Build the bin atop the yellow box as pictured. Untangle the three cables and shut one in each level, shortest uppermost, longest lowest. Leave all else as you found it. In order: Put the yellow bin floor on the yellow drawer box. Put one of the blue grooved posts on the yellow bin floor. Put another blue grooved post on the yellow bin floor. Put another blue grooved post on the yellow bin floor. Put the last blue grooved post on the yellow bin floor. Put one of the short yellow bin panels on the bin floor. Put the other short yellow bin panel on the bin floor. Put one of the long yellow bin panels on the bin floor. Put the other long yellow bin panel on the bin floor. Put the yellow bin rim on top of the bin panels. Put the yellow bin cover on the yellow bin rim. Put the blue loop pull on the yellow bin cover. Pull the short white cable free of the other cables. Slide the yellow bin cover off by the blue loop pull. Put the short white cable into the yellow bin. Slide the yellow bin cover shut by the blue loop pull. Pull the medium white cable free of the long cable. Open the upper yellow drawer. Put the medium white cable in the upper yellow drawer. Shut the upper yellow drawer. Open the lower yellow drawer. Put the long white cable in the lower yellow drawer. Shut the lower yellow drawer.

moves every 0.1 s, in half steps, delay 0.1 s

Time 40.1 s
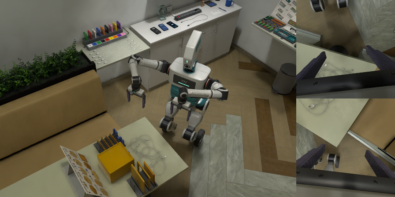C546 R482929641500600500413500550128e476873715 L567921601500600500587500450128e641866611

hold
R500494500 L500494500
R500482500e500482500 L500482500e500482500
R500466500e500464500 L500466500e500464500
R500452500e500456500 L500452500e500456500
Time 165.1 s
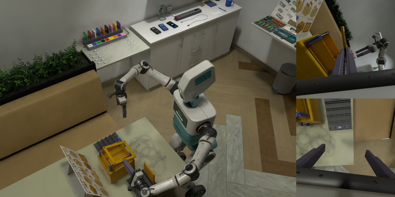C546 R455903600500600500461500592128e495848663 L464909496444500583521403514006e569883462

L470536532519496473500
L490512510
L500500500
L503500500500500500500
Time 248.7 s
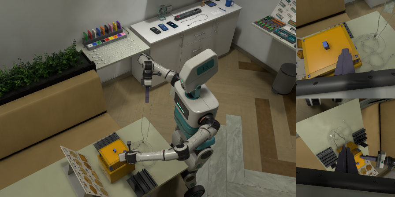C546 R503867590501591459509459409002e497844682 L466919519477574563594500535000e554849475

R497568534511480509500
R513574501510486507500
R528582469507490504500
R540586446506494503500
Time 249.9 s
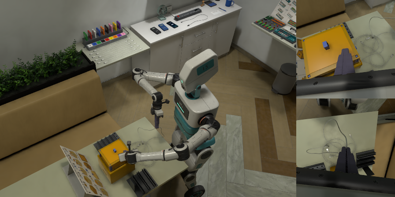C546 R524919569502597474533475409002e484860651 L466919519477574563594500535000e554849475

R546586429492496500500
R544586431490496501500e512558424
R544586431492496503500e517556424
R544588428493496501500e524560425
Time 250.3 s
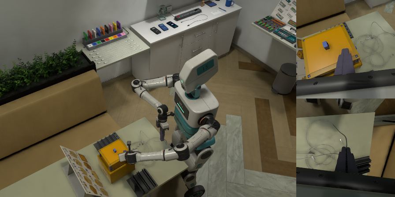C546 R534938554502595470536471411002e484872632 L466919519477574563594500535000e554849475

R544588428492496500500e531564432
R544588431490496501500e537566441
R541586434490498501500e540560446
R531574446492498500500e536550462
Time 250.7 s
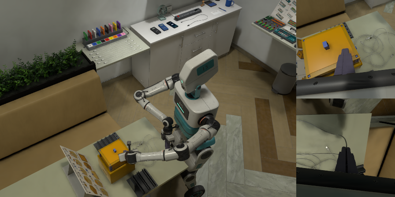C546 R544957539503594465540467415002e491885617 L466919519477574563594500535000e554849475

R520562460492500500500
R513554470492500500500
R513548476494500500520
R506530486497500500500
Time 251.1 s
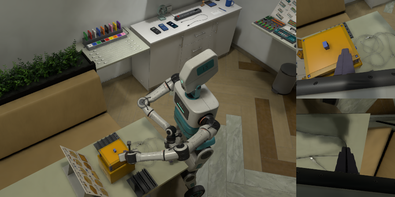C546 R550971530503591459541462417002e498896611 L466919519477574563594500535000e554849475

R500510494
R497502500
hold
hold
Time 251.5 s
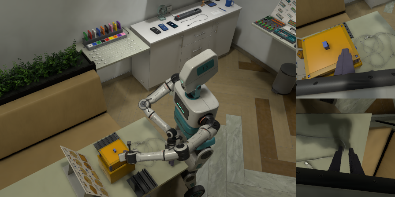C546 R551975528503591458541461418022e500898611 L466919519477574563594500535000e554849475

R499496501
R497470514
R497440528e476470515
R497428534e472462517
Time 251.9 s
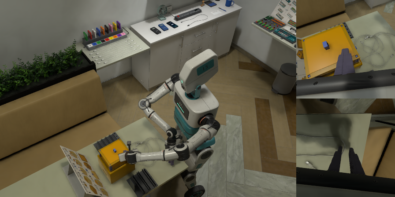C546 R551972529503591458541461418022e499897612 L466919519477574563594500535000e554849475

R497434531e476466515
R499460518500500500500e487478510
R500486506
hold
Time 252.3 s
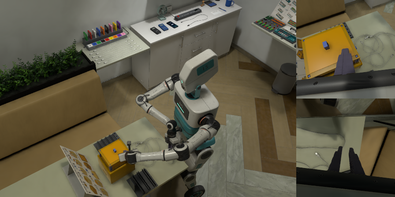C546 R550959535503591458541460418022e494890615 L466919519477574563594500535000e554849475

hold
hold
hold
R446490503503498508518
R391478507507496518500
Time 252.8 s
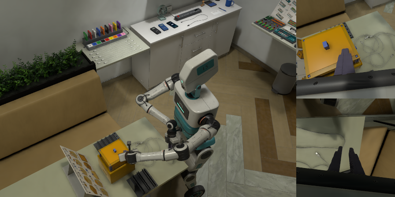C546 R551959535503591458541460418022e494890615 L466919519477574563594500535000e554849475

R368472506508496523500e467434530
R371474506508496523500e473434527
R371472506511496523500
R370472508511496523500
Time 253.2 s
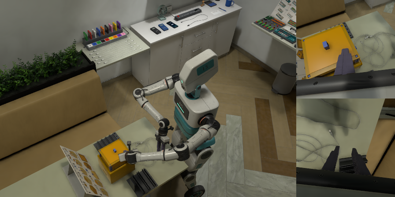C546 R525954537491592463548471417040e488878621 L466919519477574563594500535000e554849475

R373472508511496523500
R373472508510496521500
R373472508510496521500e493456516
R377476507511496520500
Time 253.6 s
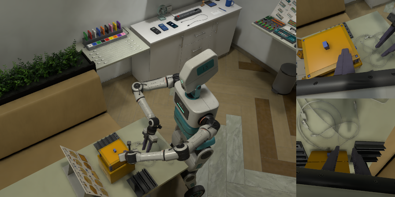C546 R498948539477592470554487417040e485868626 L466919519477574563594500535000e554849475

R398496500510496516500
R424522494507498513500
R453536490
R476538490500500503460
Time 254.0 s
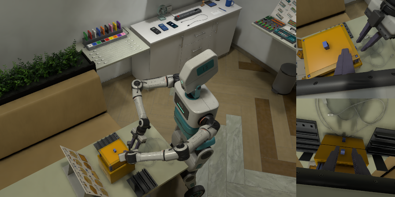C546 R475947539466591475558499418040e485864626 L466919519477574563594500535000e554850475

R492524494
hold
R500502500
hold
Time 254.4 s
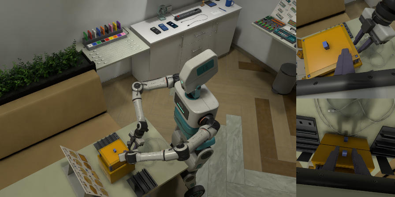C546 R472952537465590475558500418034e485868625 L466919519477574563594500535000e554850475

hold
R503500500
R516500507
R530500519
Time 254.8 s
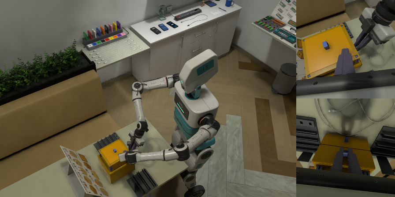C546 R472952538465590476558500418014e485868625 L466919519477574563594500535000e554850475

R549500533
R565500543e496494524
R572500550e496494527
R573500548e497500523
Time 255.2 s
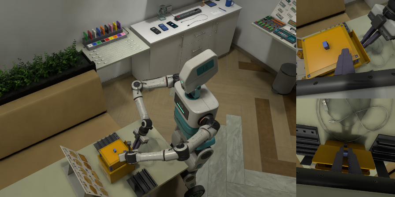C546 R481952544464590475557500418014e484867629 L466919519477574563594500535000e554850475

R572500550e499504518
R569500547e500504511
R556500537
R539500526503498497522
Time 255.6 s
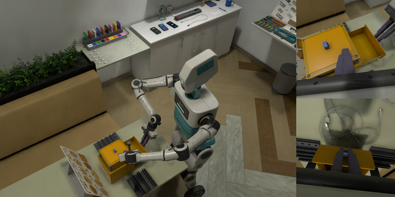C546 R496952555464590475557500418014e484868633 L466919519477574563594500535000e554849475

R521500513
R508500506
hold
hold
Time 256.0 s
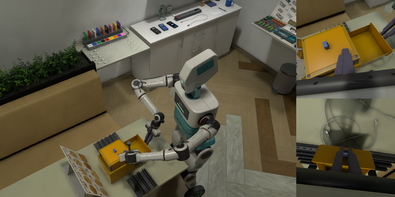C546 R502952558464590475557500418015e484869634 L466919519477574563594500535000e554849475

hold
R500496500
R508476506501498499500
R518456516504490499488
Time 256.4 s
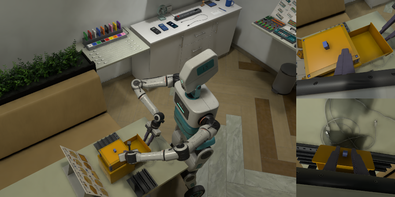C546 R502951559465591476558500418036e484868634 L466919519477574563594500535000e554849475

R527470524514472500500
R531498531524456499500e499466499
R534514534527448496500
R534518534527446493500
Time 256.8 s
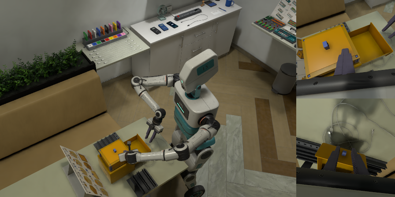C546 R508946563470593479572507431036e483862635 L466919519477574563594500535000e554849475

R534520534525446494500
R534524534524444493500
R535528533523444492500
R532532533520444492500e500494494
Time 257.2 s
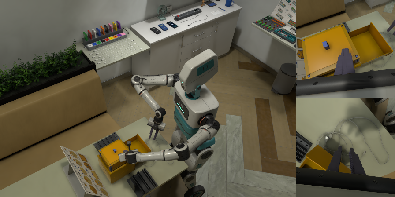C546 R515950571481597487594514469024e483859635 L466919519477574563594500535000e554850475

R534536534517442489500e500494497
R534538534516442487500e500502497
R535540533516442487500
R532540530513446487500
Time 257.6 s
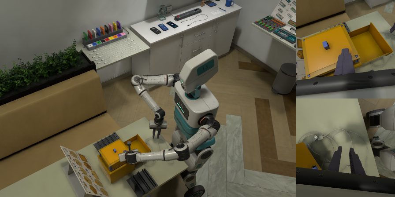C546 R522958578493600495599508512024e483859634 L466919519477574563594500535000e554849475

R520526520507466490500
hold
hold
hold
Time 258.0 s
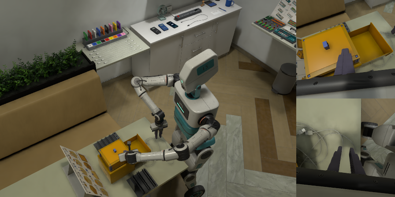C546 R527963583500600500593500538024e483861633 L466919519477574563594500535000e554849475

hold
R497518486500506500500
R497540475500508500500
R497552477500506500500
R497552489500504500500
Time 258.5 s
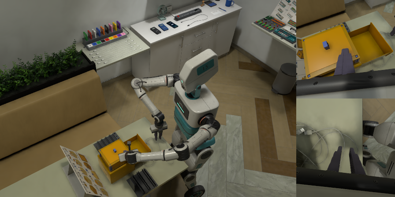C546 R527967580500600500594500535024e484864630 L466919519477574563594500535000e554849475

R499542496
R501528499500502500476
R499514499
hold
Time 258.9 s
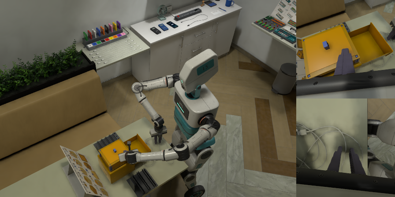C546 R527977578500600500595500533024e485871628 L466919519477574563594500535000e554849475

hold
hold
R500500500
R500494500
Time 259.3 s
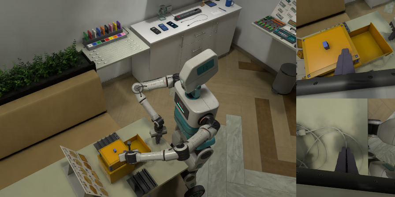C546 R526977578500600500595500533002e485871628 L466919519477574563594500535000e554849475

R500466500e496470501
R499434501
R496420501
R490418507500504500500
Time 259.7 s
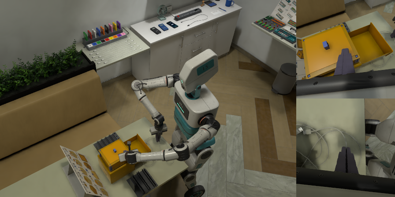C546 R526967578500600500595500532002e484866629 L466919519477574563594500535000e554849475

R476410515497522500500
R460402525493542499500e502436588
R452400531493550499500e509434600
R449400534493550499500e519442608
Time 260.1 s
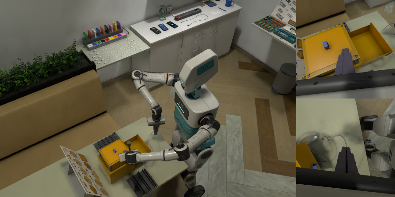C546 R520947582500600496599501512002e484853642 L466919519477574563594500535000e554849475

R448400532493550499500e528452605
R449400534493552499500e536456596
R448400535494552497500
R446400534493550499500
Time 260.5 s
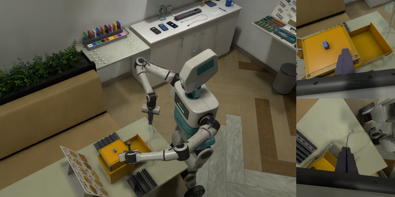C546 R509925590498599490597499474002e490841665 L466919519477574563594500535000e554849475

R446400534494550500500
R446400534494550500500
R453398529492550500500
R462396524489548500500e537480540
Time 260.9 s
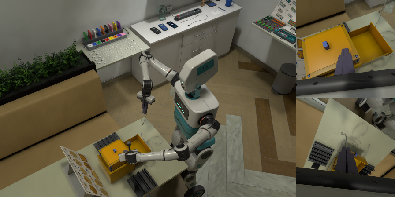C546 R498902597494599485580496440002e499837681 L466919519477574563594500535000e554849475

R473394515483544506500e538480538
R483390508474540511500e541486538
R492386503472538514500
R496384501472536514500
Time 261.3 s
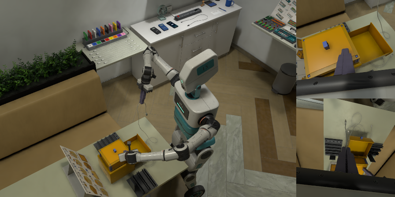C546 R493878600482595473557487419002e508834690 L466919519477574563594500535000e554849475

R497384500469536511500
R497384500465534510500
R497384500463534508500e530486516
R497382500465532507500e528480511
